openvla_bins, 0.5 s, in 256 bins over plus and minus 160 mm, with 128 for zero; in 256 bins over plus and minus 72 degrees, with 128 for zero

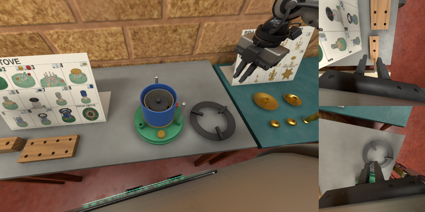R 281 -102 423, 0 56 83, 50 72 -49, 14. L -628 46 355, 0 57 82, -14 81 -56, 28. Base. Head -14 55. Camera 521, 0 -57 -82

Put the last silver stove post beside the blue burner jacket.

128 128 128 128 128 128 33 68 149 126 128 126 126 65 128 128 128 128 128
